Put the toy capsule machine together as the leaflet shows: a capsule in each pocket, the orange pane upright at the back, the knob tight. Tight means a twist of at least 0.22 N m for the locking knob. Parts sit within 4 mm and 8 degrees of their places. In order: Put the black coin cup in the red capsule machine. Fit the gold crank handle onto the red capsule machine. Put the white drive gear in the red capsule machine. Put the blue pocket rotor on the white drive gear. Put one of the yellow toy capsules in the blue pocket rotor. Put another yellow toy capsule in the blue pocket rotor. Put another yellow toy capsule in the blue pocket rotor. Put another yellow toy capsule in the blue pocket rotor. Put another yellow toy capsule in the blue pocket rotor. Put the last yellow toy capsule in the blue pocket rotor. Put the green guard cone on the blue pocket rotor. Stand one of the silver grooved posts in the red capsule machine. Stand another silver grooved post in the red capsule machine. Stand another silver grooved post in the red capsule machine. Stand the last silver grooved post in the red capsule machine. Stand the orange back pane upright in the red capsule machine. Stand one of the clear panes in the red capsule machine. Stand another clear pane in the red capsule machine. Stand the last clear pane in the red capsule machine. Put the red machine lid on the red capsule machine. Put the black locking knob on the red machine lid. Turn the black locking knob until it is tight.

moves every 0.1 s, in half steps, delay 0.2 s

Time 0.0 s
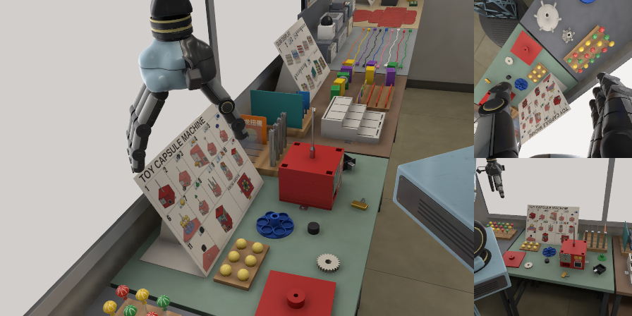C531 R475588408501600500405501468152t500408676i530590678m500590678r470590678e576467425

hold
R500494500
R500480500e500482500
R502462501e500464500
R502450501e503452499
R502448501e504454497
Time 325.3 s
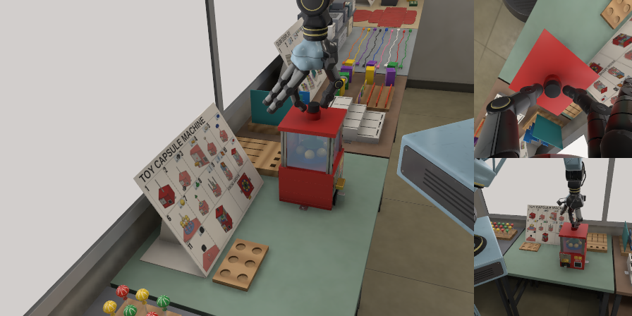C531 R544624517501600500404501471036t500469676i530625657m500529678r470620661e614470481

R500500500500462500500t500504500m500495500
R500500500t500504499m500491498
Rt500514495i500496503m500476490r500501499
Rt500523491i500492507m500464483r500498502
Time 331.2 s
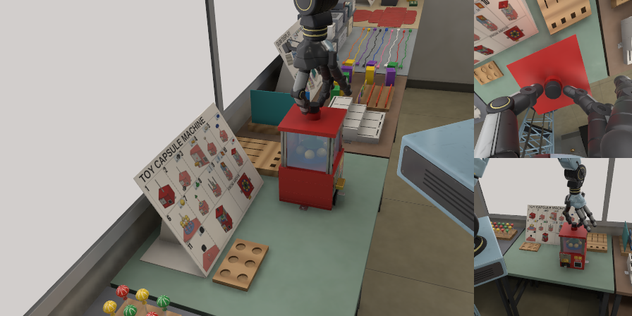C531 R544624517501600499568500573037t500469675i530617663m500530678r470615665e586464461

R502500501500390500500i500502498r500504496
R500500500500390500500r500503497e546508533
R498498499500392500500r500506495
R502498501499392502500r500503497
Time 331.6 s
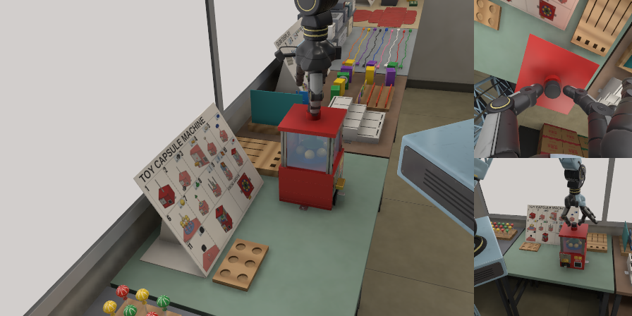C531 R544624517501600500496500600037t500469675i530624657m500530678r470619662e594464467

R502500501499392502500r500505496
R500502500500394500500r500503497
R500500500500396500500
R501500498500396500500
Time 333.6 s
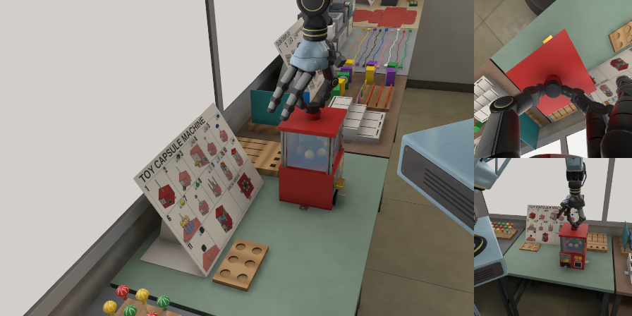C531 R544624517501600499410501457025t500475675i530616664m500523677r470615664e616472483

R498498499500606500500i500492505r500492505
R498498499500606500500t500522491i500492505r500492505
R498500499500608500500i500492505r500492504
R498500499500608500500i500491504m500466485r500493504e461486471
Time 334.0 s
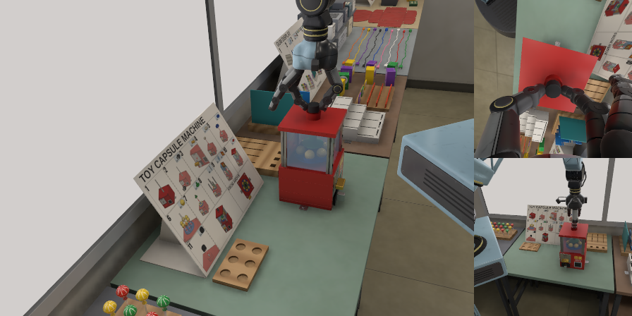C531 R545624517501600499405501530025t500475675i530607670m500523677r470606671e608468477

R498498499500610500500
R498500499500610500500i500495502r500496502
R497500501501610498500
R497500501501608498500e458492472
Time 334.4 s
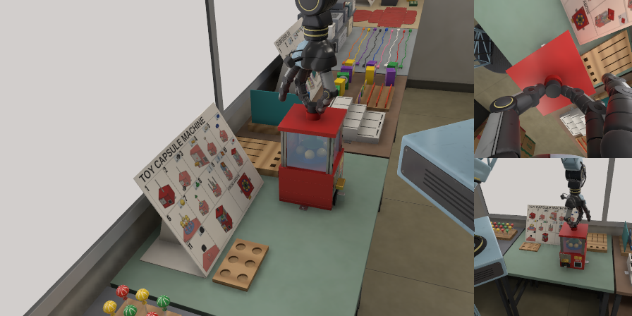C531 R545624517500600498453502588025t500475675i530597675m500523677r470598675e600466471

R497500501501608498500
R497500501502610501500m500467485
R497500501502610501500
R497500501501610498500
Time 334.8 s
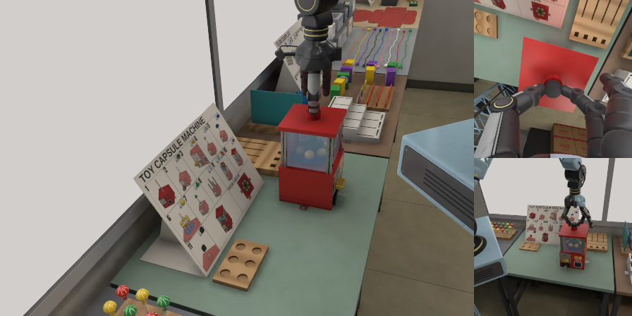C531 R545624517501600498529501596025t500475675i530595676m500523677r470595676e591464465

R496500503499610497500
R496500503500610500500e464502475
R499500502500610500500
R499500502501610498500
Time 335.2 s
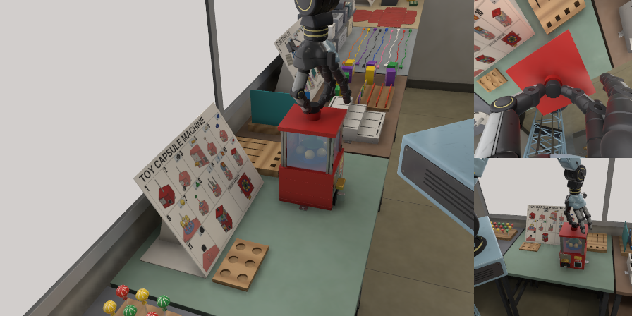C531 R544624516500600498588500547025t500475675i530595676m500523677r470595676e582464459

R498500503501610498500
R499500502501608498500
R501500503500608500500
R499500502500594500500e466508479
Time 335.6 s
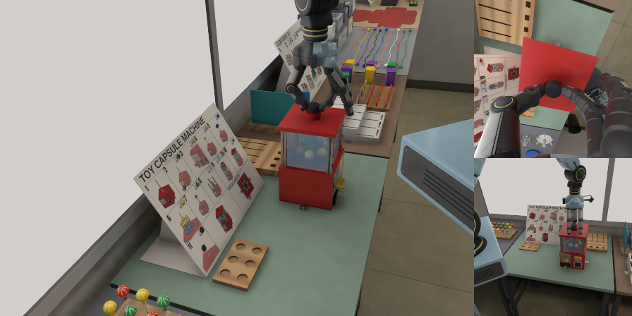C531 R544625516500600499595500470025t500475675i530595676m500524678r470595676e574464453

R499500502500554500500
hold
hold
Rt500518493m500471488
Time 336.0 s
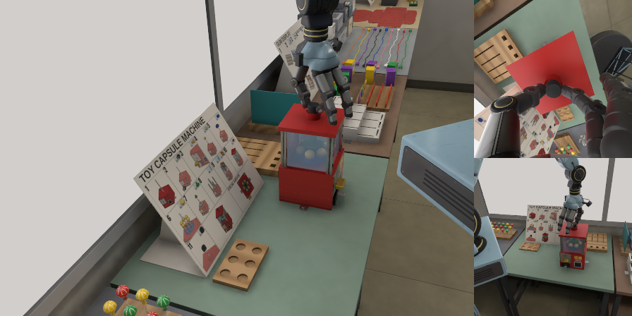C531 R544625516499600499560499420025t500475675i530595676m500523678r470595676e568466449

R502500501501496498500t500507498m500487496
R502500501501490498500t500499500m500499500
R500500500500478500500m500501500
R502500501500446500500t500499500
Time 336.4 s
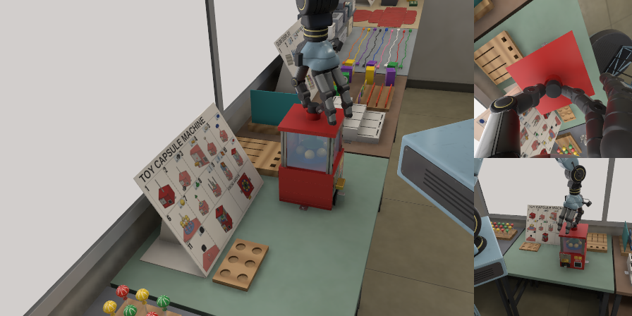C531 R544625516500600499560499420026t500475675i530595676m500524678r470595676e568466449

R502500501500412500500
R502500501500392500500t500498500m500501500
R500500500500388500500t500497500m500502500
R500498500500390500500m500502499
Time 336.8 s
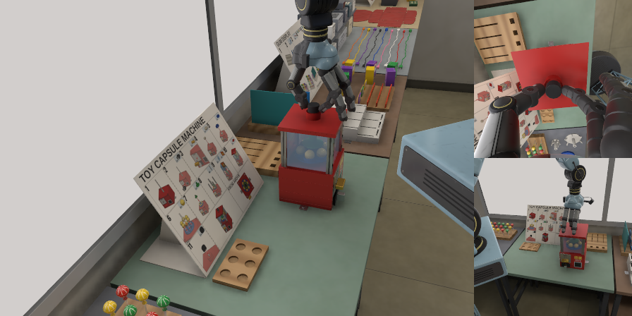C531 R544625517500600499589499455030t500473675i530595676m500526678r470595676e571465451

R500498500499390502500i500505498r500505497
R500500500499390502500i500517491m500501500r500517491e549498535
R502500501500390500500t500499500i500520489r500517491
R501500498500390500500i500519488r500516490
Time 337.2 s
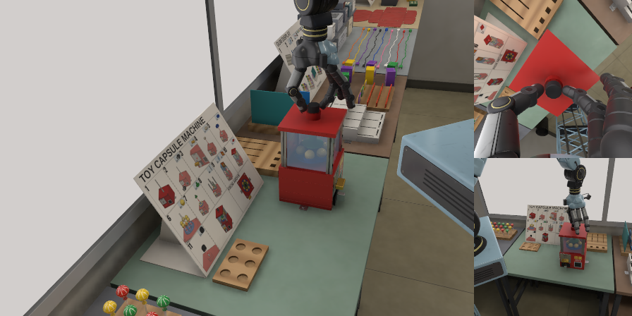C531 R544624517500600499595500532034t500471675i530597675m500528677r470597675e579464457

R499500497499390502500t500499500i500515489r500513490
R501500498499392502500i500510492r500511491
R502500501500392500500r500509492
R500500500500390500500i500503497r500506495
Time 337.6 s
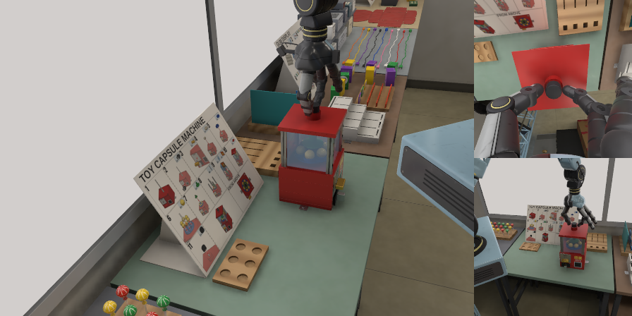C531 R544624517500600499543500590036t500470675i530620661m500529678r470617663e588464463

R500500500500390500500e548508534
R502500501499392502500
R502500501499392502500i500501499
R500500500500390500500
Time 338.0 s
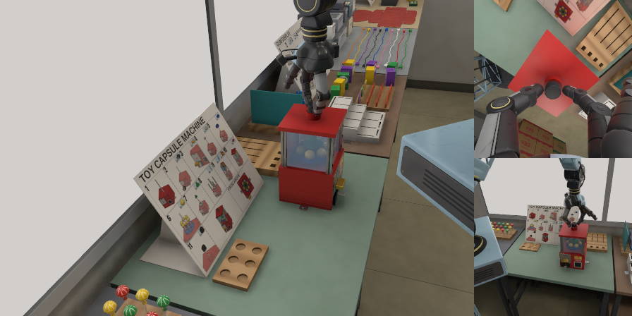C531 R544624517501600500467500594036t500469675i530624658m500529678r470625657e596465469

R500500500500390500500
R502500501500394500500
R502500501500396500500
R500500500498396499500
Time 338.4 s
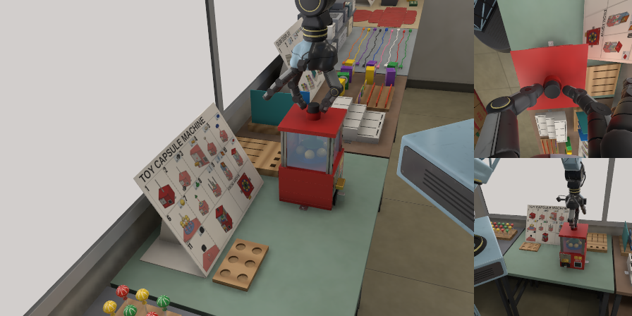C531 R544624517500600500410501543036t500469675i530624657m500529678r470625657e605467475

R498500499498396499500m500499500e548524536
R500500500500396500500t500503500m500496500
R502500501499398502500t500504500m500495500
R501500498499426502500m500495500
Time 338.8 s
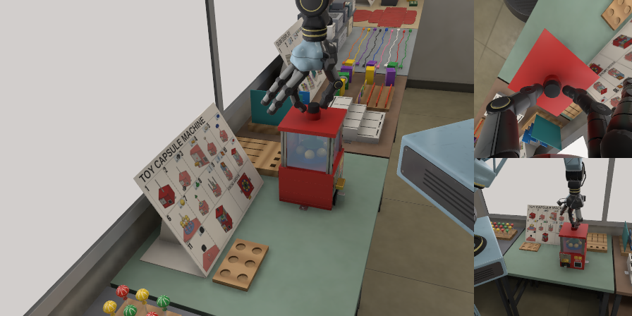C531 R544624517501600500405501470036t500469675i530624657m500528678r470625657e614471482

R500500500500466500500t500504501m500495500
Rt500505499i500499501m500491497r500499501
Rt500514495i500494505m500476490r500493506
Rt500523490i500493506m500464482
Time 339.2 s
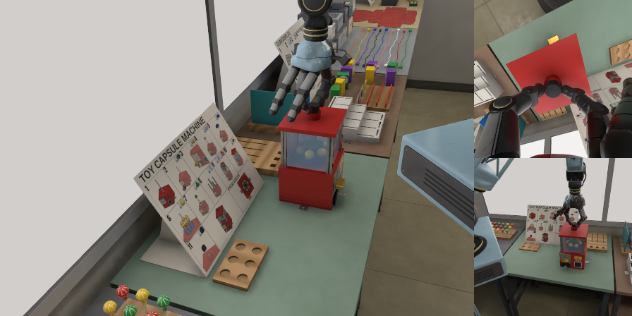C531 R544624517501600500426500432029t500473676i530624657m500525679r470625657e620475486

R502500501500508500500i500492506m500466484r500492506
R500500500500518500500t500524491i500492506m500464483r500492506
R500498500500544500500t500524491i500492506m500462482r500492506
R500498500500578500500t500524490i500492505r500492505
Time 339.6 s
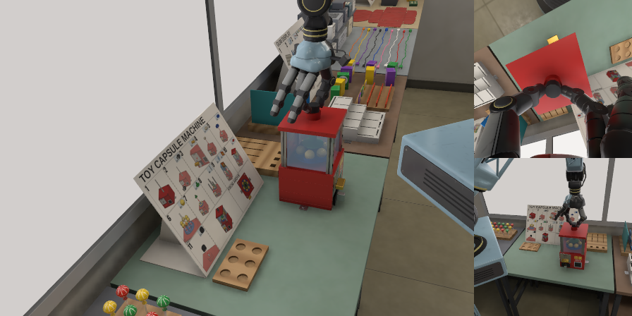C531 R544624517501600500424500435025t500475675i530617663m500523677r470617663e620475486

R500500500500598500500i500492505r500492505
R500500500500604500500i500492505m500463482r500492505e461478471
R500498500500604500500t500523491i500492505m500464483r500492505
R500498500500606500500i500492505r500492505
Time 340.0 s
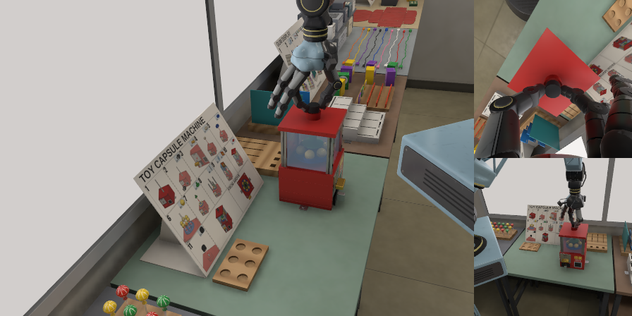C531 R544625517501600499401501485025t500475675i530607669m500523677r470608669e614471482

R498498499500606500500i500492504r500492504
R498500499500608500500
R498500499500608500500e461488471
R498498499500610500500t500522491i500497501m500465484r500497501
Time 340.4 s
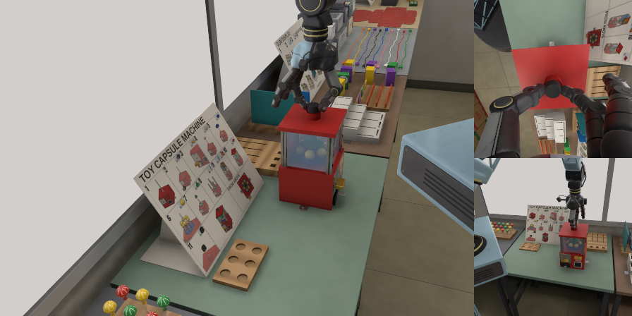C531 R544625517500600499418501557025t500474675i530598675m500522677r470598675e605467475

R498500499500610500500
R498500499500608500500
R497500501501608498500
R497500501501610498500
